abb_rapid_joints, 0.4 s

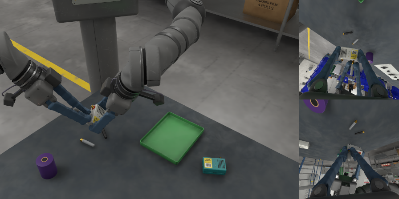R joints 113 39 -129 93 -49 48 101, 584 -107 133, 7 60 -80, -100 4 -6, 8. L joints 79 4 -71 49 -115 117 76, 574 -66 111, -38 -41 -83, 89 -39 -22, 59. Camera 1153 -84 653, -74 20 -65, 26 97 1
T_ROB_R: MoveAbsJ [113.3,38.6,-129.1,93.2,-49.3,47.8,101.4], vmax, fine, tool0;
T_ROB_R: g_MoveTo 7.6;
T_ROB_L: MoveAbsJ [78.8,4.0,-71.2,49.1,-115.3,117.1,76.3], vmax, fine, tool0;
T_ROB_L: g_MoveTo 58.5;

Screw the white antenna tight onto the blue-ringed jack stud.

T_ROB_R: MoveAbsJ [113.6,38.9,-129.0,93.3,-49.5,48.0,140.6], vmax, fine, tool0;
T_ROB_R: g_MoveTo 0.0;
T_ROB_L: MoveAbsJ [78.8,4.0,-71.1,49.1,-115.3,117.0,76.2], vmax, fine, tool0;
T_ROB_L: g_MoveTo 44.8;
